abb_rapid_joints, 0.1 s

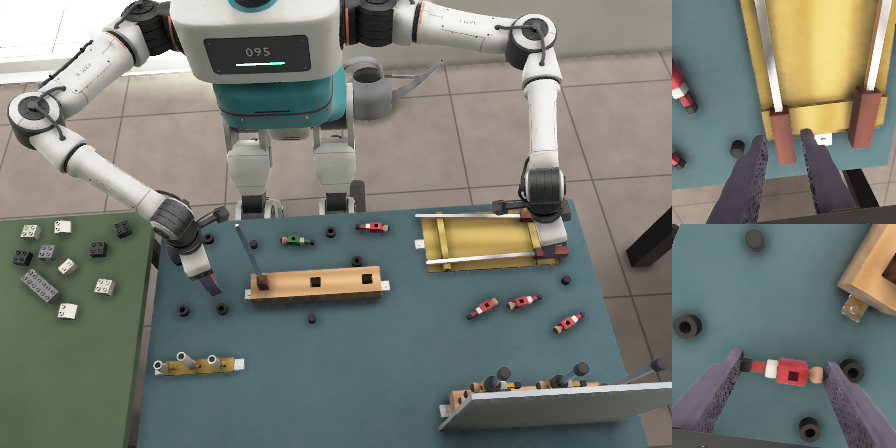R joints 99 32 -115 95 -84 69 -52, 475 -151 745, 0 0 -100, 92 39 0, 82. L joints 99 76 -111 82 -104 81 -77, 434 606 773, -2 31 -95, -100 -7 0, 34. Torso joints 249. Base. Camera 943 182 1835, -47 -3 -88, 1 100 -4
T_ROB_R: MoveAbsJ [98.8,31.7,-114.8,95.4,-83.7,69.3,-52.3], vmax, fine, tool0;
T_ROB_R: g_MoveTo 81.5;
T_ROB_L: MoveAbsJ [99.1,75.8,-111.3,82.5,-104.0,81.4,-77.0], vmax, fine, tool0;
T_ROB_L: g_MoveTo 34.1;
Set_torso [248.9];
Set_base [0.0,0.0,0.0];

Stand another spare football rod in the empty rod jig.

T_ROB_R: MoveAbsJ [99.5,31.7,-115.9,95.7,-83.3,68.5,-43.3], vmax, fine, tool0;
T_ROB_R: g_MoveTo 71.9;
T_ROB_L: MoveAbsJ [98.9,75.7,-111.4,82.4,-104.0,81.1,-76.9], vmax, fine, tool0;
Set_torso [250.4];
Set_base [-0.1,0.0,0.0];
